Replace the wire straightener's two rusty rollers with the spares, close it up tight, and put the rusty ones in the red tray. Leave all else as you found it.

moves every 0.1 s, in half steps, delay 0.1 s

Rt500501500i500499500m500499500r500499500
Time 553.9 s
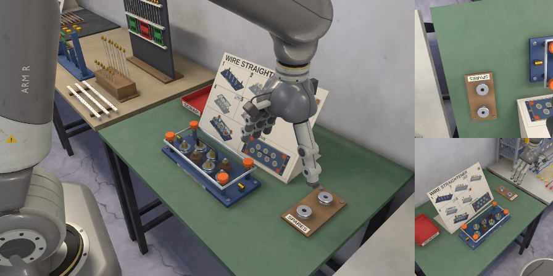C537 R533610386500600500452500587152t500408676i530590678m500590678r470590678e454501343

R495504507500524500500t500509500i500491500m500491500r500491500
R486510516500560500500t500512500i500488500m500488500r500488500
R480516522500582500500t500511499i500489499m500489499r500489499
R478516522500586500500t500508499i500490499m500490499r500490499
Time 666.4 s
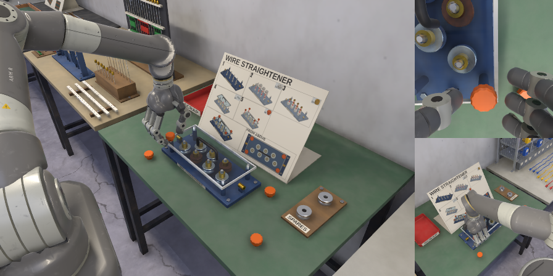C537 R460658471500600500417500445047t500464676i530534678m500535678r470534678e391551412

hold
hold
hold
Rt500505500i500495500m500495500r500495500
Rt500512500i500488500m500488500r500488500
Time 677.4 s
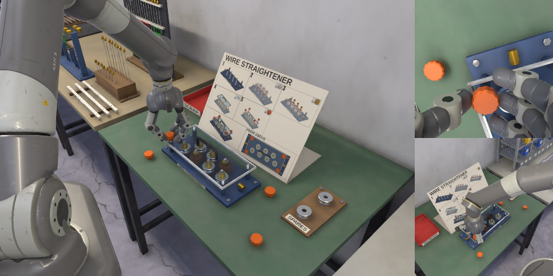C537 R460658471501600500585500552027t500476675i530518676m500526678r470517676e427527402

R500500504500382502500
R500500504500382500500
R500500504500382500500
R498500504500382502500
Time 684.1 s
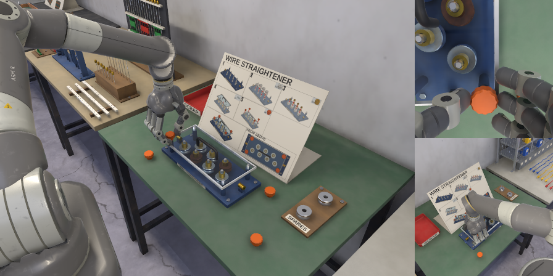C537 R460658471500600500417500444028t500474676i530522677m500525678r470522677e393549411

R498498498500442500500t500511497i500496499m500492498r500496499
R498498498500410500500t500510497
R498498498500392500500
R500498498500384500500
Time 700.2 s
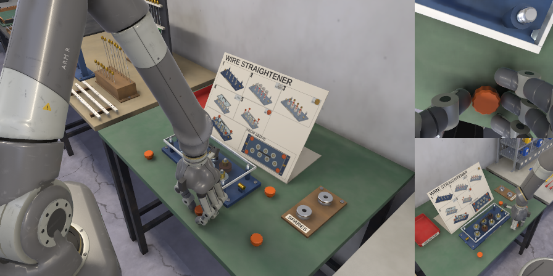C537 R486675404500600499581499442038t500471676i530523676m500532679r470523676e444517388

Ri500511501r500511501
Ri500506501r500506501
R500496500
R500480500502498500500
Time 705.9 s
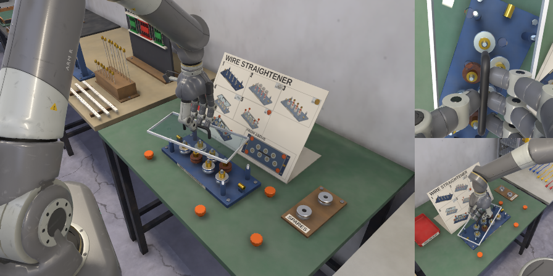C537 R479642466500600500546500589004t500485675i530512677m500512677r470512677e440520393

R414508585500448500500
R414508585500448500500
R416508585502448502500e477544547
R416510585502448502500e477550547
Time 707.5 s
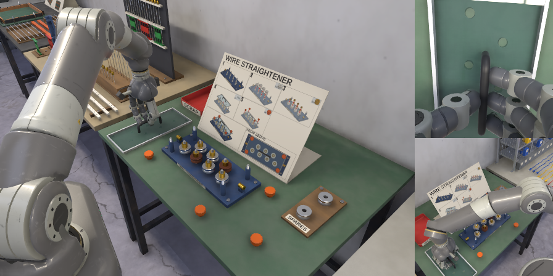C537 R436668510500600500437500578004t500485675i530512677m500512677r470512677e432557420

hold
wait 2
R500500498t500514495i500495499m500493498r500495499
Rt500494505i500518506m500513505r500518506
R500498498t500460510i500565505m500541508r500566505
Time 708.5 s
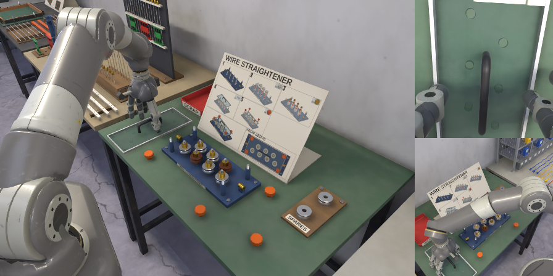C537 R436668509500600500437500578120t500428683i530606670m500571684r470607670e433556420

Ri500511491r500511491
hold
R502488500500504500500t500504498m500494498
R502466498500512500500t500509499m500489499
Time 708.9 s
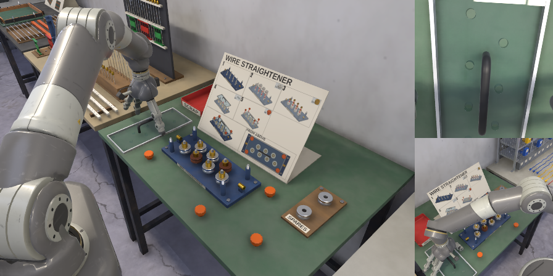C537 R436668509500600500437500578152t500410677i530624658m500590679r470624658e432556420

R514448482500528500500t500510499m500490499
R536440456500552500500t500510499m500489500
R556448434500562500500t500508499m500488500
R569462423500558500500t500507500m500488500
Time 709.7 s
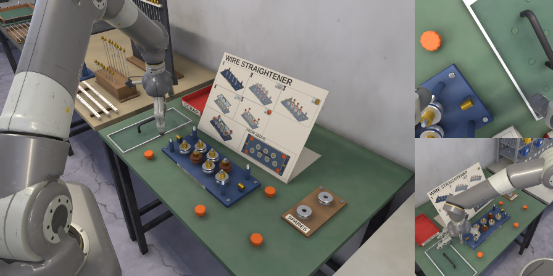C537 R457652485500600501505499600107t500429676i530624657m500560678r470625657e436528403

R574484416498556500500t500509500m500488500
R574484414498554500500t500509500m500488500
R570492416498554500500t500509500m500488500
R567508423500560500500t500510500m500488500
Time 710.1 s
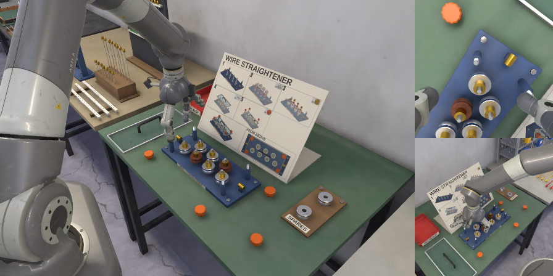C537 R473649466500600501546499589084t500438676i530624657m500546678r470625657e440520393

R550524443500556500500t500510500m500488500
R527532469498544500500t500510500m500488500
R509532489498528500500t500511500m500489500
R502522498t500511500m500495500
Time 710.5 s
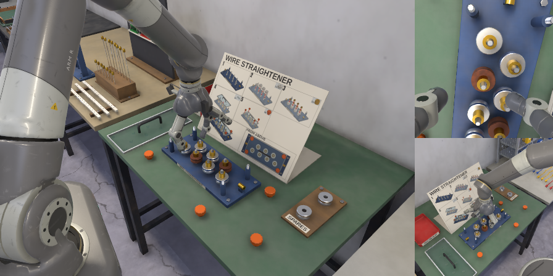C537 R482654456500600500576500565059t500449676i530624657m500532678r470625657e441520394

R500510498t500512500m500496500
Rt500512500
Rt500513499m500498500
R500500502t500505500
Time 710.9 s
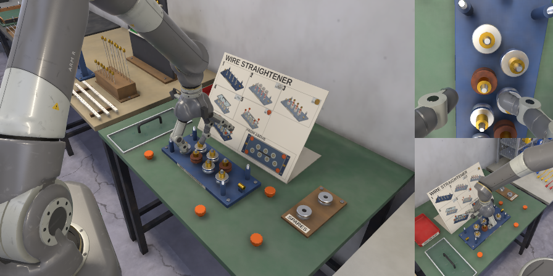C537 R482656456500600500578500563041t500462676i530624657m500527678r470625657e441521394

Rt500506498i500498502m500490497r500497502
Rt500504500i500501500m500499500r500500499
R500506500t500505500r500501499
R500520500
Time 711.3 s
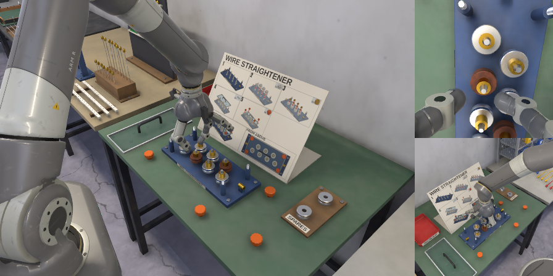C537 R482656456500600500577500563030t500469676i530625657m500522677r470623658e441521395

R500530500t500506498i500498502m500492497r500499501
R500532500t500502500i500501499m500501500r500500501
R500526498i500501499
R500518500
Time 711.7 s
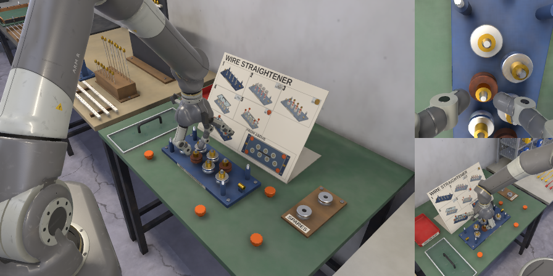C537 R482663456500600500577500563025t500473675i530624658m500521677r470624657e443524398

R500510500m500503501
hold
Ri500502498
hold
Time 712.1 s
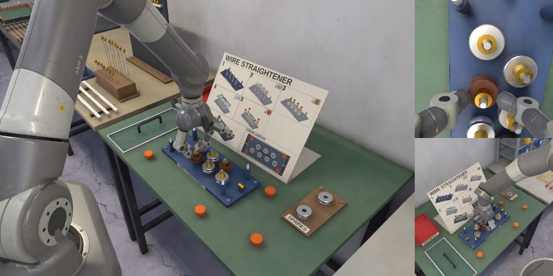C537 R482665456500600500577500563030t500472676i530623659m500525678r470625657e443525398

hold
Rt500505500i500502498m500495500
Ri500502498
Rt500505500m500495500
Rt500505500m500495500
Rt500501500m500499500
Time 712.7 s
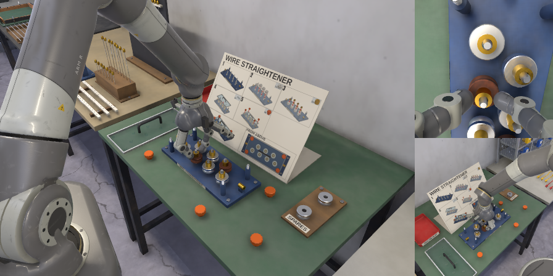C537 R482664456500600500577500563021t500477676i530622659m500521678r470625657e443525398

Rt500502499i500501499m500495498r500498502
Rt500503499i500498502m500492497r500494505
Rt500504498i500495504m500492497r500493506
Rt500506498i500494505m500492497r500493506
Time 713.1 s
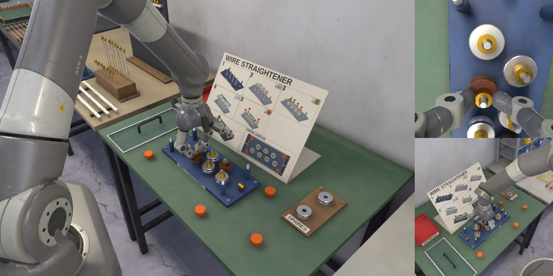C537 R482665456500600500577500563017t500478675i530620661m500518677r470621660e443525398

Rt500507498i500494505m500491497r500492506
R500490500i500495504m500490497r500492506
R500476500i500495503r500492505
R500464500i500495503r500492505e485484487
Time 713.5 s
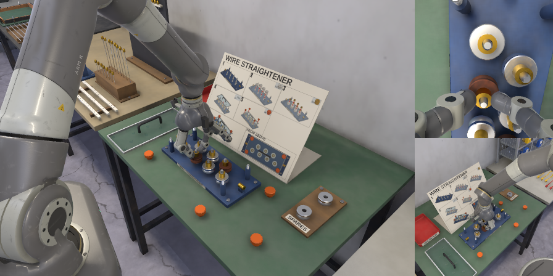C537 R482663456500600500577500563015t500479675i530613667m500518677r470612667e443524397

R500458498r500492505
R496460496500520500500i500501499r500492505
R493462493498554500500
R480472484498582500500
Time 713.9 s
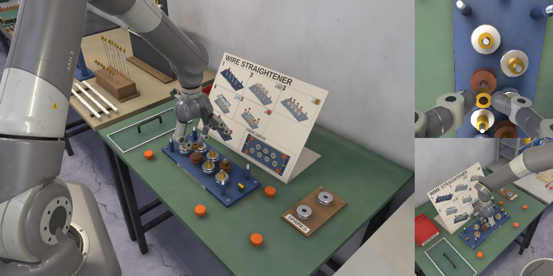C537 R482654455500600501584500554015t500479675i530603673m500518678r470603673e438520394

R461486470500596500500
R447502457500602500500t500507498r500498501
R440520448500604500500
R443534452500604500500
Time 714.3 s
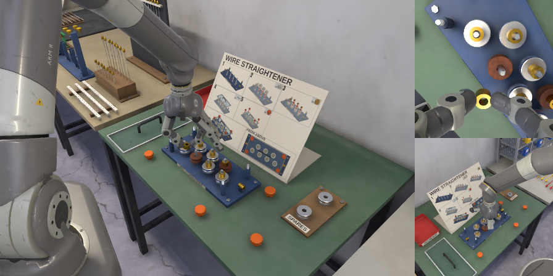C537 R473653448500600500598500482014t500480675i530603674m500517677r470600674e426516391

R454542462498606500500e439514514
R469550473498598500500e447530530
R482558486498586500500
R493558493500560498500
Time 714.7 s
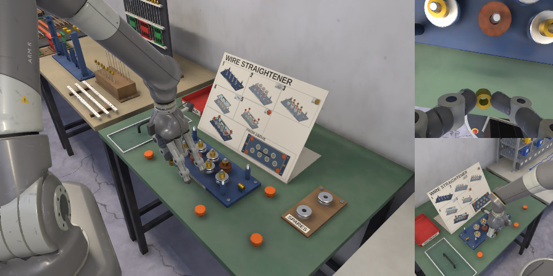C537 R464663440500600500558500419014t500480675i530603674m500517678r470600675e415522396

R500556498500526498500
R500544498500506500500
R500528500
R500514500
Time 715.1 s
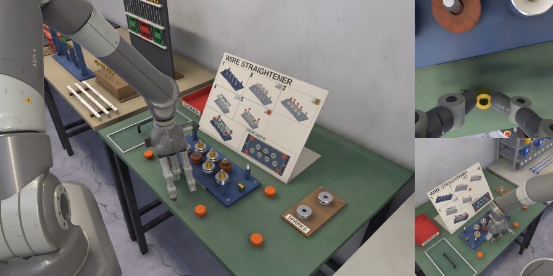C537 R463674440500600499541499409014t500480675i530603674m500517678r470600675e415528402

Rt500504499m500493498r500499500
Rt500502499i500507495m500496499r500501499
Rt500503499i500509494r500502498
Rt500503499i500510493r500505497
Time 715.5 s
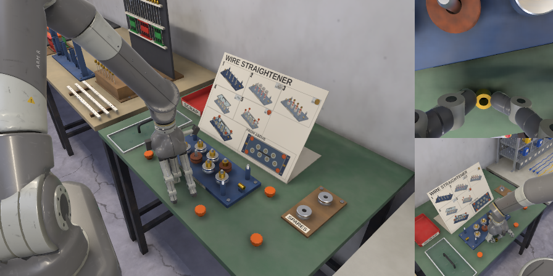C537 R463675440500600500541500409015t500479676i530603674m500518678r470599674e415528402

Rt500502499i500504497m500498499r500501499
Rt500501500i500497502m500499500r500498501
Rt500499500m500501500r500497502
Rt500497500m500503500
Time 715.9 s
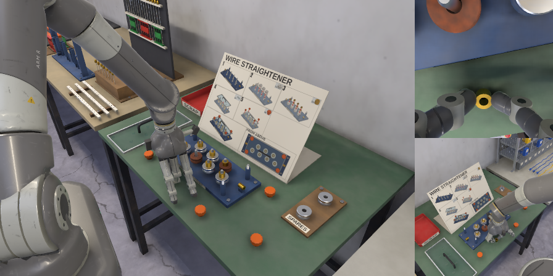C537 R463675440500600500541500409016t500479676i530602674m500519678r470601673e415528402

Rt500496500m500504500
Rt500491500i500507496m500509500r500507496
Rt500485500i500513491m500512500r500516490
Rt500484500i500511493r500516490
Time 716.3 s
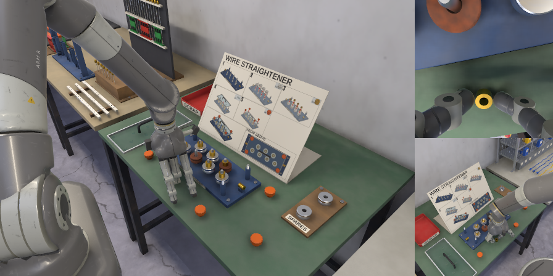C537 R463675440500600500541500409027t500474676i530605672m500525678r470602673e415528402

Rt500486500i500514489r500516489
Rt500495500i500510492r500511491
R500490500t500502500i500509493r500508493
R500470500i500507494
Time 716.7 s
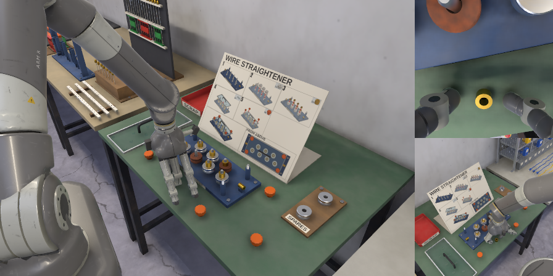C537 R463675440500600500541500409049t500460676i530619662m500532678r470621660e415528402

R500454500502496500500t500504500
R502448498500488500500
R506446503498460500500
R515444513500422500500
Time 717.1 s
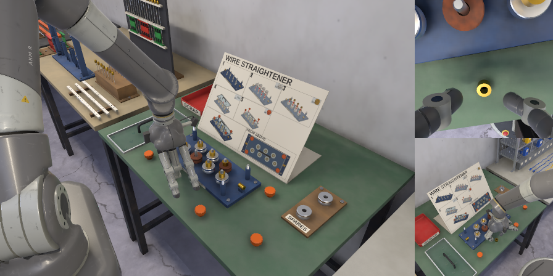C537 R463665440500600500549500413045t500464676i530624657m500533678r470624657e415521395

R529448523500398500500
R542458536498390500500
R553472545498392500500r500501500
R561484550500396502500
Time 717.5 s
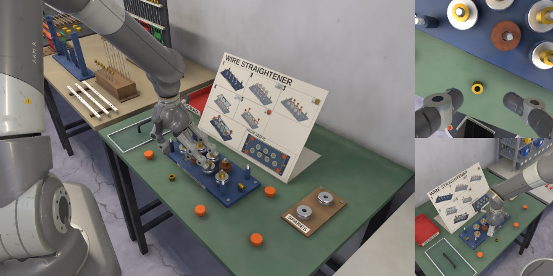C537 R471654446501600500596499472045t500464676i530624657m500533678r470624657e427517391

R557498546500396502500
R544516536500394500500
R526532521500410500500e544524518
R511540511502446500500
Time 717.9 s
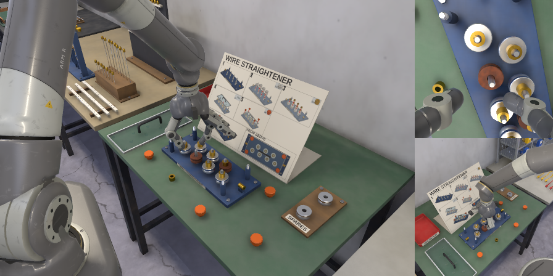C537 R482656455500600500587500549045t500464676i530625657m500533678r470625657e440522395

R502546502502478500500
R498546500
R500542498
R500530498
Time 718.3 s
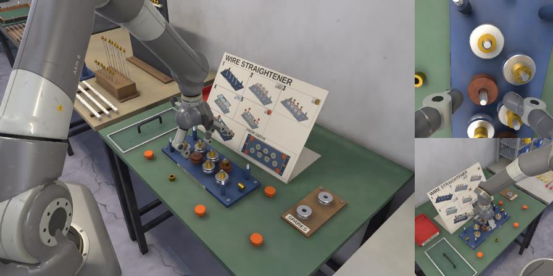C537 R482666456500600500577500563045t500464676i530624657m500533678r470625657e443527399

R500516498500500500500
R500506500
hold
hold
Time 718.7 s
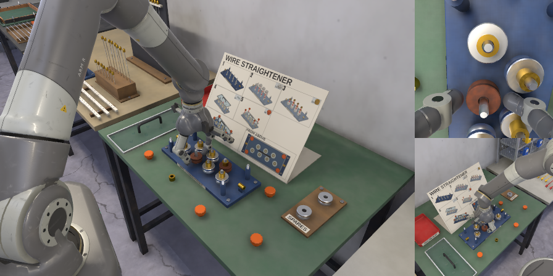C537 R482669456500600500577500563045t500464676i530624657m500533678r470625657e444528400

Rt500503500m500497500
Rt500505500m500495500
hold
Rt500505500m500495500
Rt500502499m500497499
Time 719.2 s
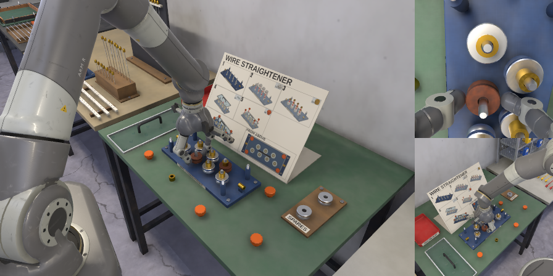C537 R482669456500600500578500563037t500468676i530624657m500529678r470625657e443528400

Rt500506498i500495504m500490497r500495504
Rt500511497i500493506m500483495r500493506
Rt500512497i500493506m500482494r500493506
R500496500t500513497i500492506m500481494r500492506
R500484500i500492506r500492506
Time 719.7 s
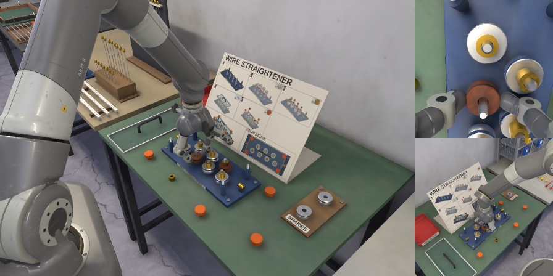C537 R482669456500600500578500563034t500469675i530618663m500527678r470618662e443528400

R500468500i500492506r500492506
R498460498i500492505r500492505
R500456498i500492505r500492505
R500454498500502500500i500492505r500492505
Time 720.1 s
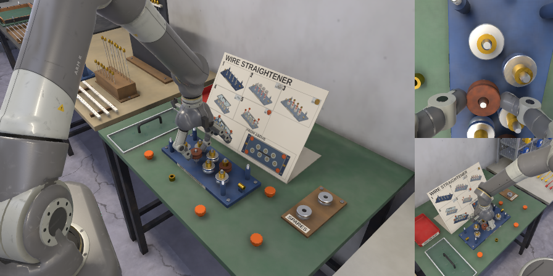C537 R482662456500600500577500563034t500470676i530608670m500527678r470608669e442523397

R504452496500506500500i500492504r500492505
R515448470500516500500
R532448442500524500500
R546468415500524500500i500496502r500499500
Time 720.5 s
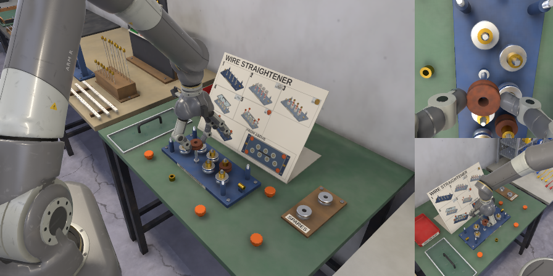C537 R485651451500600501583499556034t500470676i530599674m500527678r470600675e440516389

R554496400498522500500
R556514396498522502500
R556518396498522502500i500498501r500497501
R556520394500522500500e526492477
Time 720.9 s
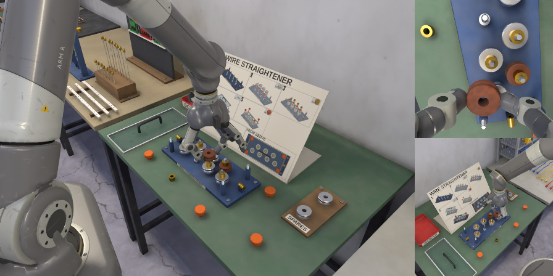C537 R496651430500600500591500541034t500470676i530596676m500527678r470599674e446512381

R556520394500522498500
R556520394498522500500r500497501
R558518394498520500500
R558518394500520500500
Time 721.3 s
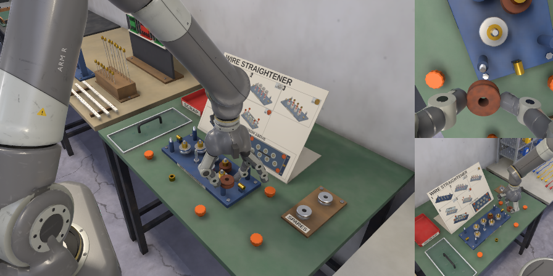C537 R509656406500600500597500525034t500470676i530595676m500527678r470595676e454511375

R554518394500522500500
R556520394498522500500
R556522396498522498500
R556526398500520498500
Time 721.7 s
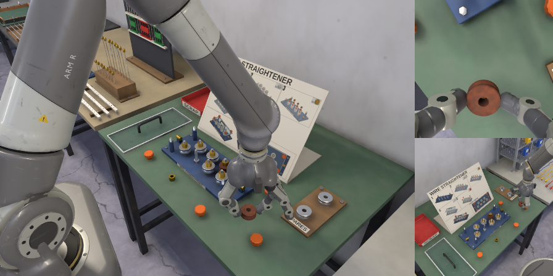C537 R521660383499600500600501509034t500470676i530595676m500527678r470594676e464513370

R552536402500520500500
R539548426500520500500
R522556456500520498500
R508544483498512498500
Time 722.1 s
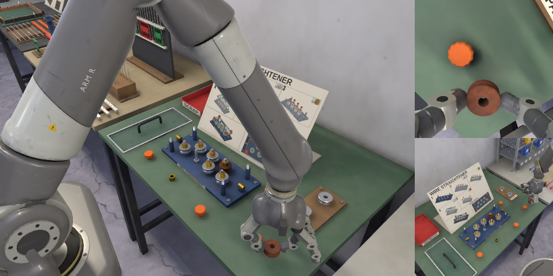C537 R531670365499600500600501493034t500470676i530595676m500527678r470594676e478519366

R502526496
R500510500500500498500
R500502500
hold
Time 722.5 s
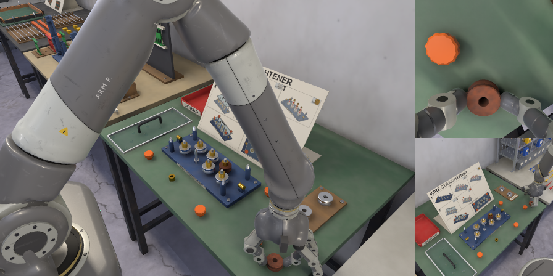C537 R532675363500600500599500490034t500470676i530595676m500527678r470594676e480522367

hold
Rt500507498m500489497
Rt500501500m500499500
Rt500499500m500501500
Rt500497500m500502500
Rt500496500m500503500
Rt500494500i500507497m500506500r500507497
Rt500496500i500517491r500516491
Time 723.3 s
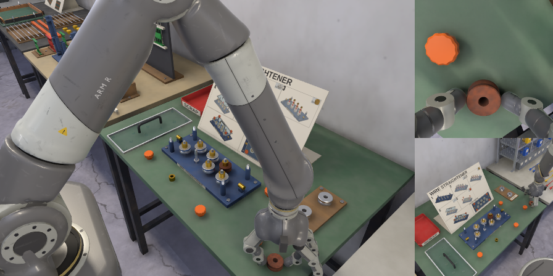C537 R532675363500600500600500490041t500466676i530595676m500531678r470594676e480521367

Ri500517490r500517491
Ri500515490r500516490
Ri500511492r500514490
R500492500i500512491r500512490
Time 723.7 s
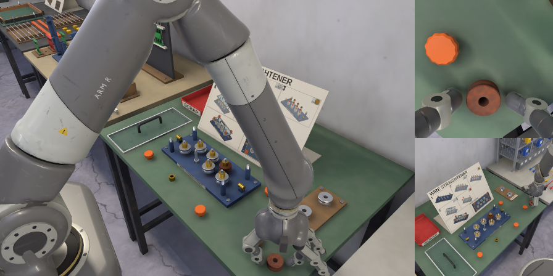C537 R532675363500600500600500490049t500463676i530614666m500535678r470613666e480522367

R500474500500502500500r500509493e480486504
R507456511500504500500i500505496e471482509
R524446534500506500500i500503497e467486515
R542448558500508500500e477498527
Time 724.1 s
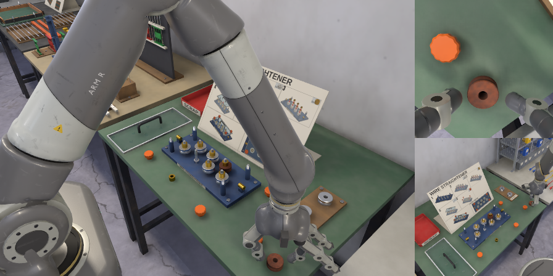C537 R533668365500600500599500488049t500463676i530623659m500535678r470624657e475518369

R554462577500508502500e492516539
R561476588500508502500
R566484592500508500500r500500499
R563494588500506500500
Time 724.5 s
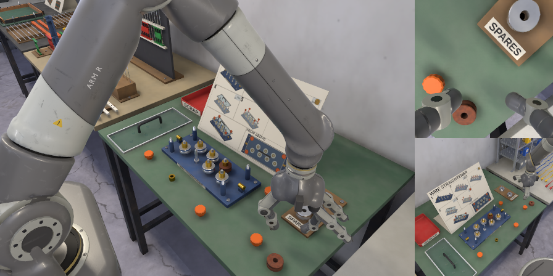C537 R545660383500600500598500481049t500463676i530624657m500535678r470624657e475524378

R559508582500508500500r500501499
R547524566500508498500
R526534538502506498500
R509530513502504498500
